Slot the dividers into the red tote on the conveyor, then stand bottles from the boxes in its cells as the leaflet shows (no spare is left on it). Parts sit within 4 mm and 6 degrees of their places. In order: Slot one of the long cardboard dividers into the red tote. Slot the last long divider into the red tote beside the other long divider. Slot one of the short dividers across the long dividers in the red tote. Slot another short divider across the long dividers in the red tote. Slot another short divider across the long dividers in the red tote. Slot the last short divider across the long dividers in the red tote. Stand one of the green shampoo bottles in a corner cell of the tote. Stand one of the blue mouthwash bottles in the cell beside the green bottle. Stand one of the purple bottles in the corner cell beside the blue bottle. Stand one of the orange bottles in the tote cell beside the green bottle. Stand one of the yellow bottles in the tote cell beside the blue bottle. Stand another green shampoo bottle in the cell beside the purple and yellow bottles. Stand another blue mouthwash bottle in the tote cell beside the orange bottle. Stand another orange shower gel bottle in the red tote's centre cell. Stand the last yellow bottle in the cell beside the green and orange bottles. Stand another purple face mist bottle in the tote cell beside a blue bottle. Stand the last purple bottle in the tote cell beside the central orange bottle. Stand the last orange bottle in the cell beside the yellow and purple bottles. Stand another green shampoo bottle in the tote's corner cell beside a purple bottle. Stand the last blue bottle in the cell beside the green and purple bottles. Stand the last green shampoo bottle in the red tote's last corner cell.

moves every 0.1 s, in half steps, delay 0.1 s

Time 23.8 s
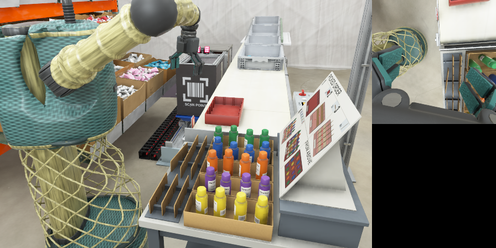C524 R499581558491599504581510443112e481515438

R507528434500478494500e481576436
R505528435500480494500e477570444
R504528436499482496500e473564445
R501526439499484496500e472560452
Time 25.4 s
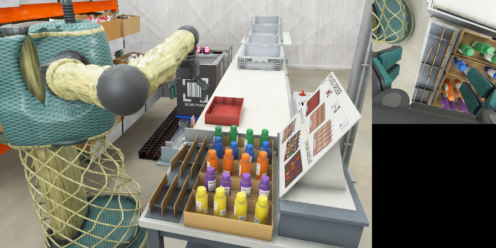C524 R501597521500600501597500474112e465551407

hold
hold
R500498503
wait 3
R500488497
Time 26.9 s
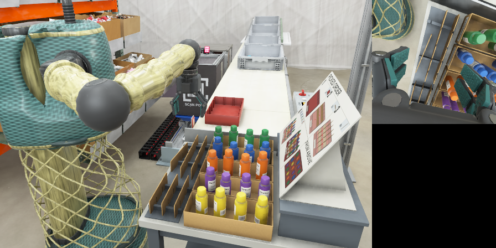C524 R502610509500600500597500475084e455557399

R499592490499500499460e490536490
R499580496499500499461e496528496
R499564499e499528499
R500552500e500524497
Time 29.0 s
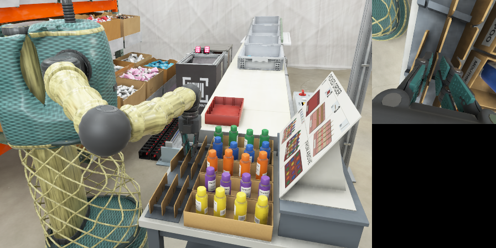C524 R502647507500600500597500475017e454572398

hold
hold
hold
hold
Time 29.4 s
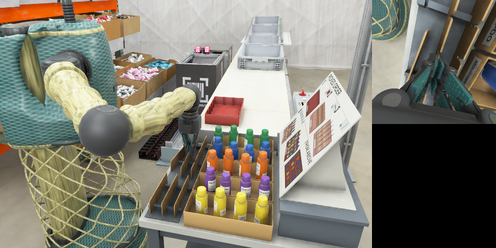C524 R502647507500600500597500474002e454572398

R501486501
R501470501e496496496
R501446501e494486494
R500430500e496478496
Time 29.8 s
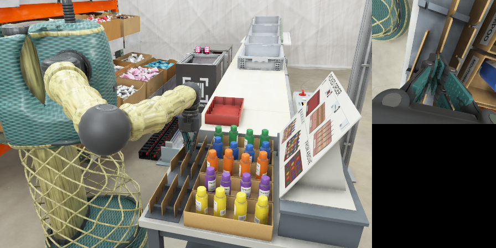C524 R502644507499600500597501474002e454572398

R499424504500500500500
R501432510
R514444528
R527456549
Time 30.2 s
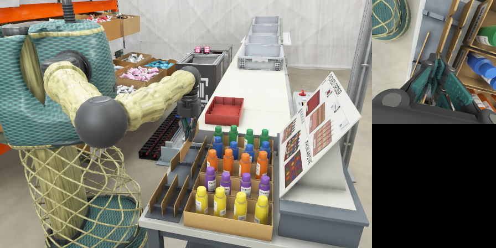C524 R502629508500600500596500474002e453566398

R538470575e581486552
R546478593e596490570
R548488599e596492576
R550494600e591494579
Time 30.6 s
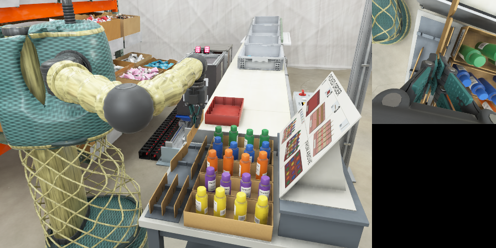C524 R509622522500600499596500474002e470562409

R550498600e587498586
R550502600e579496587
R550504603e575498592
R550504603e568500590
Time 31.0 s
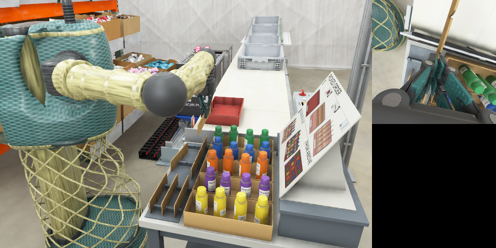C524 R520621544499600499596500474002e489561429

R550506600e563504593
R551508599e557508593
R551510599e551508593
R550510600e547504597
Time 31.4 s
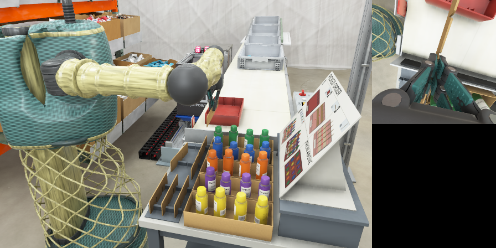C524 R530622566499600499596501474002e503561450

R550510600e541502597
R551510599e537508599
R551510599e531508596
R551510596e527504600
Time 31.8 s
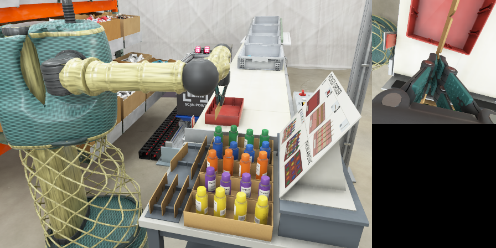C524 R541624588499600499597501474002e512563472

R551512596e522508598
R548512593e517512596
R544510583e513510592
R537512571e507510575
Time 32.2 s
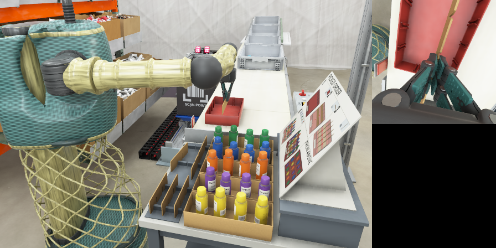C524 R551627609499600499596501474002e517564495

R528512554e504512558
R521510541
R514514525
R510512516
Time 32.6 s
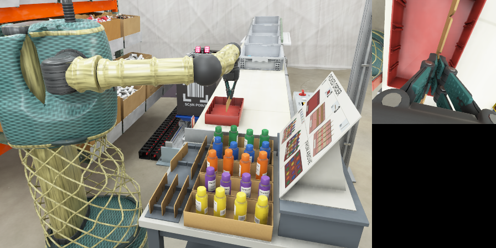C524 R557629622499600499596501474002e517566509

hold
hold
hold
hold
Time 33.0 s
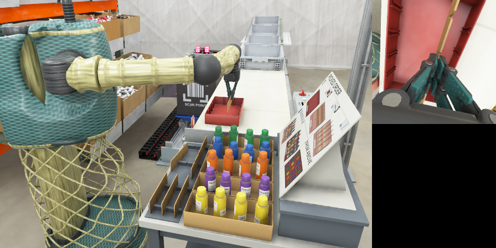C524 R558631624500600500596500474002e517567512

R501510499
R501518499
R500522500
R499522501e500514500
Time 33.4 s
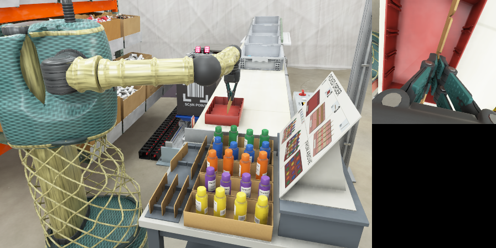C524 R559632624500600500596500474002e518567512

R500526500e500518500
R500530500
R500536500
R500542500e499526499
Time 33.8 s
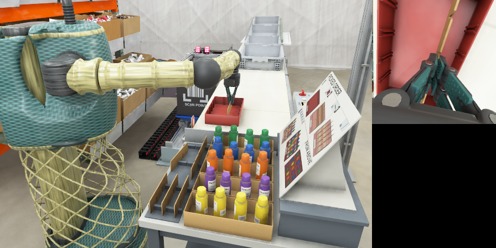C524 R559638624500600500597500474002e518571512

R500538500e499524499
R500526500e499512499
R500512500e500508503
hold
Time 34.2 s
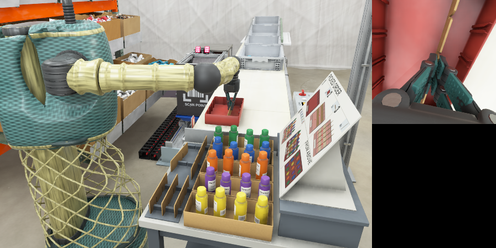C524 R559646624500600500597500474002e517575512

hold
R500502500500500500520
hold
hold
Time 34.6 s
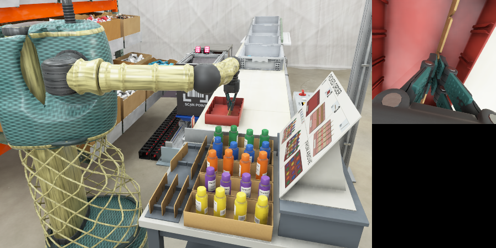C524 R559646624500600500597500474003e517575512

hold
R499496499
R500482500
R500468500
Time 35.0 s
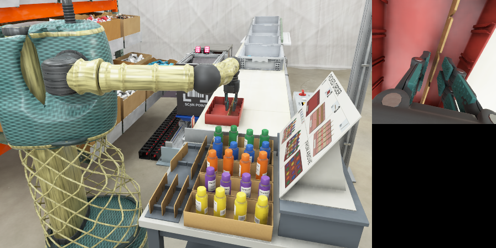C524 R559646624500600500597500474026e517575512

R497454494e500476489
R491448483e501474479
R484448462e498476453
R474454441e496474431
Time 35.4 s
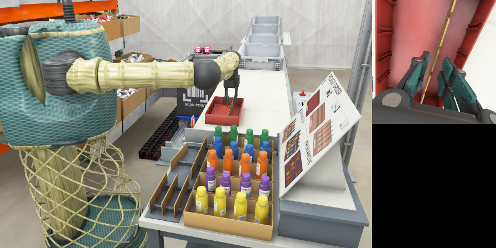C524 R558637623500600500597500474026e517570510

R466464421e491478410
R462470408e487484400
R460476404e483486398
R459484403e478492400
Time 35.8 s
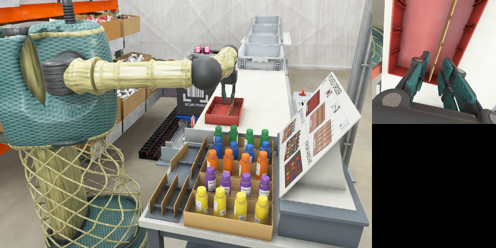C524 R552629607501600500597499474026e516565492

R459486403e473490397
R459486400e469492398
R459490400e464492403
R460492401e460492404
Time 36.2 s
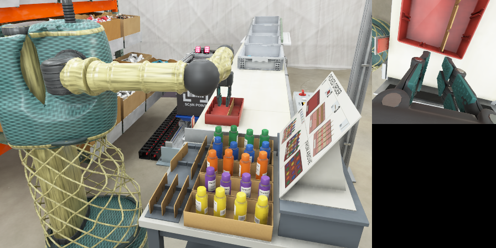C524 R544626588501600500597499474026e511563469

R460492401e456496405
R459492400e450498403
R457494401e447498408
R459494403e443500410
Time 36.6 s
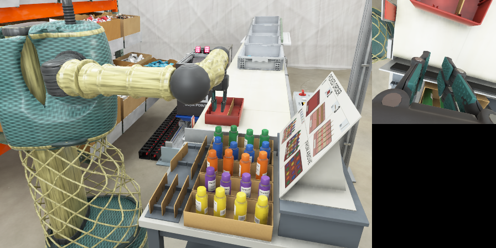C524 R535624564501600500597499474026e502562448

R459496403e437504410
R459496400e432500413
R459496400e425498411
R459496403e423504418
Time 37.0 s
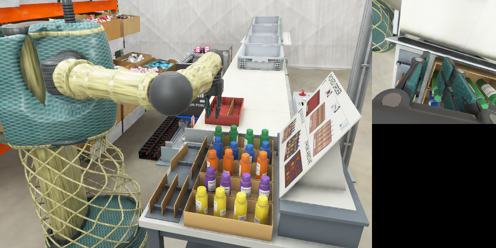C524 R526622542501600500597499474026e488562428

R459500403e419504422
R460506401e412506421
R461516405e413510431
R464524414e418512441
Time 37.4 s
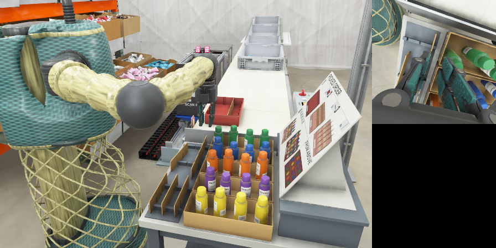C524 R518622521501600500597500474026e470563410

R470538434e432520452
R481542453e453520470
R491544477
R496542493
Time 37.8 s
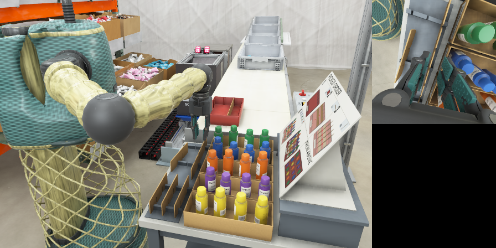C524 R512630506500600500597500474026e456566399

R500528500
R499520501
hold
hold
